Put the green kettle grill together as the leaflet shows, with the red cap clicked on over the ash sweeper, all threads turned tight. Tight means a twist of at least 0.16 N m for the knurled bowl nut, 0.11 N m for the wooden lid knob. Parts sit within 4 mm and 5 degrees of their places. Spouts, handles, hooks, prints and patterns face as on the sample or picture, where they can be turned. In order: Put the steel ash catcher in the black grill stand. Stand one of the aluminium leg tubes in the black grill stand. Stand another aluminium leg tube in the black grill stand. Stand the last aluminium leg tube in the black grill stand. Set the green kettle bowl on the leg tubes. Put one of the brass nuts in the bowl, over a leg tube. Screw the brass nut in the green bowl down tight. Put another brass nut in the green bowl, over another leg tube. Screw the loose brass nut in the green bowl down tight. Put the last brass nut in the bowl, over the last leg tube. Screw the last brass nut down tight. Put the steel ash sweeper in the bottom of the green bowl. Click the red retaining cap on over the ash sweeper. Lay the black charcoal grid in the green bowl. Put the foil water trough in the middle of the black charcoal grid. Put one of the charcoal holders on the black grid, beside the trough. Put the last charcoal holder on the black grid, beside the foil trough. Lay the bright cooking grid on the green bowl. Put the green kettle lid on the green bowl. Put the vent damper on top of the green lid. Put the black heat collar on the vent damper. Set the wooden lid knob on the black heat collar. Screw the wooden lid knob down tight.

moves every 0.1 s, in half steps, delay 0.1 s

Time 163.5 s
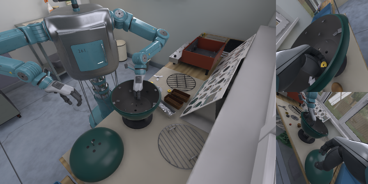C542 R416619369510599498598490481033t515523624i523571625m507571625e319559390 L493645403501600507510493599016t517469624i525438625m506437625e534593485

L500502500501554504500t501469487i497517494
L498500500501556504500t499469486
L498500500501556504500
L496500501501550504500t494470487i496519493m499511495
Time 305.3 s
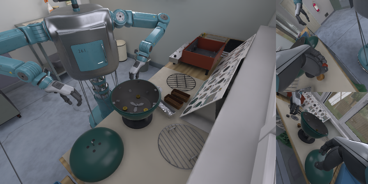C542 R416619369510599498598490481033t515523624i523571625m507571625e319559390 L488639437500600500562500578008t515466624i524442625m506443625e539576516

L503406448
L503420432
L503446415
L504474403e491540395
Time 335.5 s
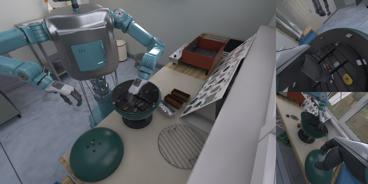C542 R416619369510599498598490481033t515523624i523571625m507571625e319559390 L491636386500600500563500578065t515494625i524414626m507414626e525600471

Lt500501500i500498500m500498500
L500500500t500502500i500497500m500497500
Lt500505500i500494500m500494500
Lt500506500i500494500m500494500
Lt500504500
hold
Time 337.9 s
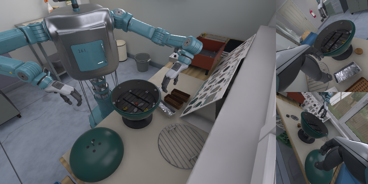C542 R416619369510599498598490481033t515523624i523571625m507571625e319559390 L541623394499600500577501563064t515493625i523413626m507414625e531585468

L527594512502510498500
L507596511502508498500
L494590510500508498500
L487574507500506498500
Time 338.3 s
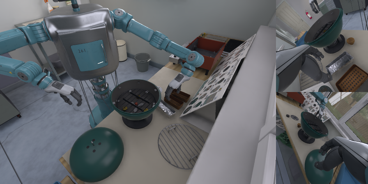C542 R416619369510599498598490481033t515523624i523571625m507571625e319559390 L544643396500600500581500558064t515493625i523413626m507414625e527591466

L484558504500504500500
L488540503
L494522501
L498508500
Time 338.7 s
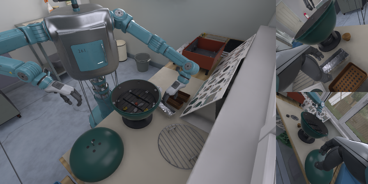C542 R416619369510599498598490481033t515523624i523571625m507571625e319559390 L541652397500600500582500557064t515493625i523413626m507414625e525594466

hold
L500500500
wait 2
L498502498
L496504499
L492506500
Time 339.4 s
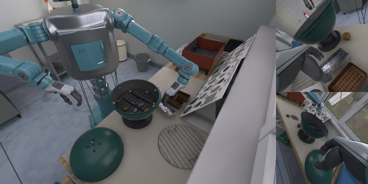C542 R416619369510599498598490481033t515523624i523571625m507571625e319559390 L541652397500600500582500557064t515493625i523413626m507414625e525595466

L488510503
L484512502e505506513
L484512500
L484512502
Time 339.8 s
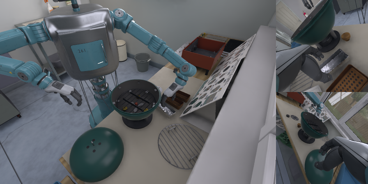C542 R416619369510599498598490481033t515523624i523571625m507571625e319559390 L538655397500600500582500557064t515493625i523413626m507414625e526596468

L484514502
L484516502
L485518499500502500500
L490528500
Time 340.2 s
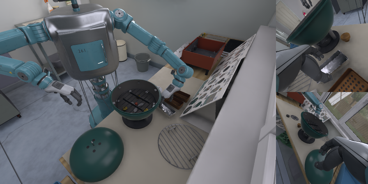C542 R416619369510599498598490481033t515523624i523571625m507571625e319559390 L535658397500600500582500557064t515493625i523413626m507414625e525599470

L494534499
L496532501
L498526500
L500516500
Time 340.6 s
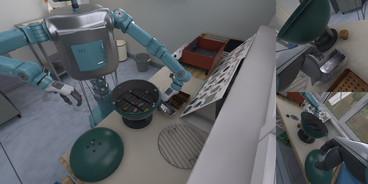C542 R416619369510599498598490481033t515523624i523571625m507571625e319559390 L533664397500600500583500556064t515493625i523413626m507414625e524600468

hold
hold
Lt500498500i500502500m500503500
Lt500496500i500504500m500505500
Lm500505500
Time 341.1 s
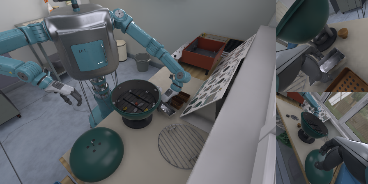C542 R416619369510599498598490481033t515523624i523571625m507571625e319559390 L534665397500600500583500556063t515492625i523414626m506415625e523601467

Lt500496500i500504500m500505500
Lt500496500i500504500m500505500
Lt500496500i500504500m500505500
Lt500496500i500505500m500505500
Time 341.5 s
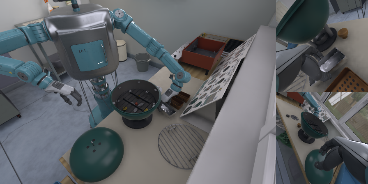C542 R416619369510599498598490481033t515523624i523571625m507571625e319559390 L534665397500600500583500556052t515488625i523420626m506421626e523601468

Lt500501500i500505500m500500499
Li500505500m500499500
Lt500496499i500501499m500502499
Lt500494500m500503500
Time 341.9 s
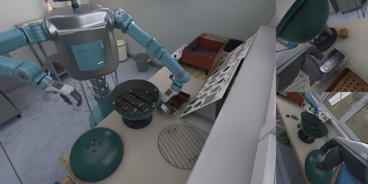C542 R416619369510599498598490481033t515523624i523571625m507571625e319559390 L534665397500600500583500556052t515489625i524423626m506422625e523601468

hold
Lt500495500i500501500
Li500502500
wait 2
L500494500
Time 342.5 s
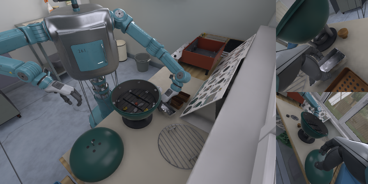C542 R416619369510599498598490481033t515523624i523571625m507571625e319559390 L534665397500600500583500556050t515487625i524422625m506422625e523601468

L502484500
L511464495500498500500
L523442493
L535420492500496500500
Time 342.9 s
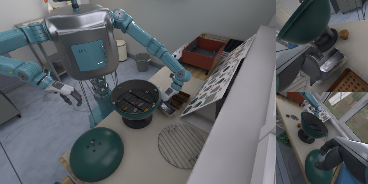C542 R416619369510599498598490481033t515523624i523571625m507571625e319559390 L535660397500600500582500557050t515487625i524422625m506422625e525598468

L540408495500494500500
L536398504500494500500
L523394513500494500500
L506392517500492500500
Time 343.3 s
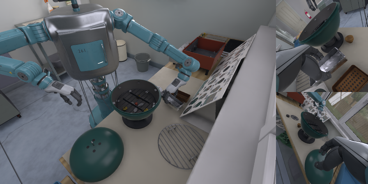C542 R416619369510599498598490481033t515523624i523571625m507571625e319559390 L542640396500600500580500560050t515487625i524422625m506422625e530590470

L488394517500490500500e530470540
L466400512500490500500
L446412504500490502500
L424434493500488502500
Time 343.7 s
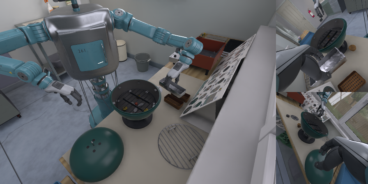C542 R416619369510599498598490481033t515523624i523571625m507571625e319559390 L538619399501600500576499565050t515487625i524422625m506422625e534585477

L410456482500488502500
L400476474500490502500
L395492471500490502500
L396506468500490502500
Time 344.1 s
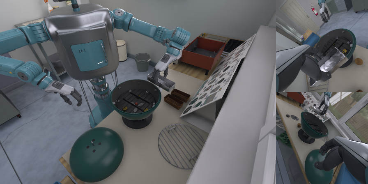C542 R416619369510599498598490481033t515523624i523571625m507571625e319559390 L522610396501600500571499571050t515487625i524422625m506422625e534586477

L401516469500492502500
L411528471500494500500e482518475
L424536472498494500500
L439538477498494500500
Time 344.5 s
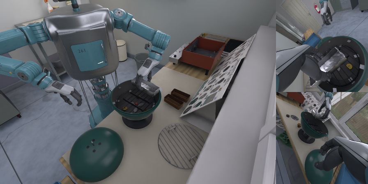C542 R416619369510599498598490481033t515523624i523571625m507571625e319559390 L499614389501600501566499575050t515487625i524422625m506422625e529591470

L455536484
L473526490500498500500
L487514495
L496506499
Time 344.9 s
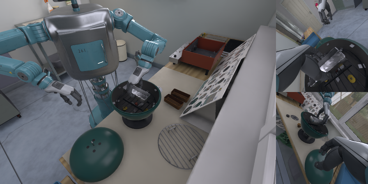C542 R416619369510599498598490481033t515523624i523571625m507571625e319559390 L491621386501600501564499577050t515487625i524422625m506422625e527594468

hold
hold
hold
Lt501496499m500503499
hold
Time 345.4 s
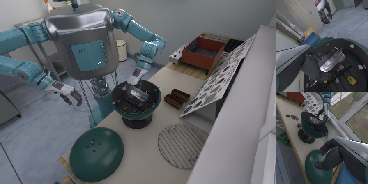C542 R416619369510599498598490481033t515523624i523571625m507571625e319559390 L491621386500600500564499577050t515487625i524422625m507422625e527594468

hold
L500504500
L500512498498502502500
L502524498
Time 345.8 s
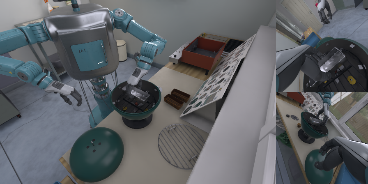C542 R416619369510599498598490481033t515523624i523571625m507571625e319559390 L491622386500600500564500577050t516487624i524422625m507423625e527594468

L502532500498502500500
L500534500498502500500
L500534500
L500528500
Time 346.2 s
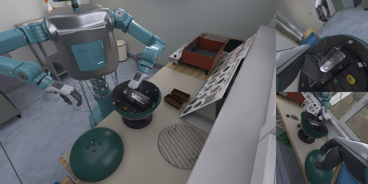C542 R416619369510599498598490481033t515523624i523571625m507571625e319559390 L491629386499600499565501576050t516487624i524422625m507423625e526598470

L500520500
L500512500
L500506500t500497500i500501500m500502500
Lt500499500m500501500
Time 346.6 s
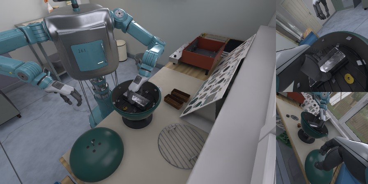C542 R416619369510599498598490481033t515523624i523571625m507571625e319559390 L491632386499600499565501576050t516487624i524422625m507423625e526599470

Lt500501500i500499500m500499500
Lt500501500i500498500m500499500
Lt500502500i500497500m500498500
Lt500503500i500497500m500497500
Lt500505500i500494500m500493500
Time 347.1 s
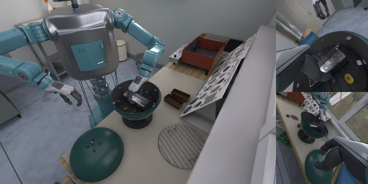C542 R416619369510599498598490481033t515523624i523571625m507571625e319559390 L491632386499600499565501576053t516489624i524420625m507421625e526599471

Lt500503500
Lt499501500
hold
hold
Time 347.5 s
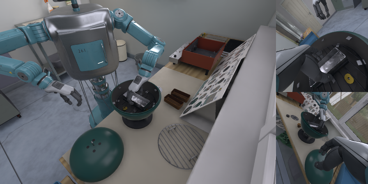C542 R416619369510599498598490481033t515523624i523571625m507571625e319559390 L491632386499600499565501576063t515492624i524415625m507414625e526599471

hold
L498500498
hold
L497500497
L497500497
hold
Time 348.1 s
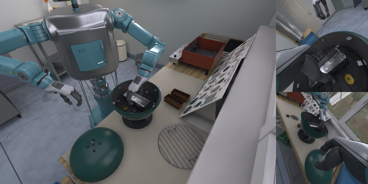C542 R416619369510599498598490481033t515523624i523571625m507571625e319559390 L490632385499600499565501576063t515492624i524414625m507414625e525599470

hold
L500500502
L502500502
L502500502
